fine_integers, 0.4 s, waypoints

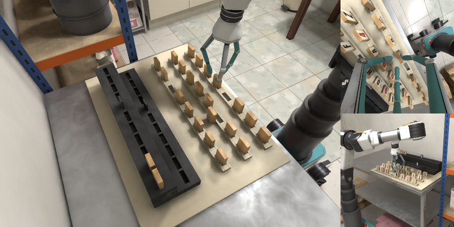R 375 -223 906, 7 0 -100, -49 87 -3, 34, tips 0 -23 199, 21 12 199, -20 11 199. Base. Camera 749 209 1457, -23 -53 -81, -89 46 -5
37543,-22253,90624,-7810,29701,-254,3382,0,-2312,19908,2062,1183,19926,-2011,1124,19898,0,0,0

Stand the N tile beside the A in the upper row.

37435,-22311,90179,-7822,29732,-279,3420,0,-2333,19913,2065,1197,19920,-2037,1149,19907,2,5,-3
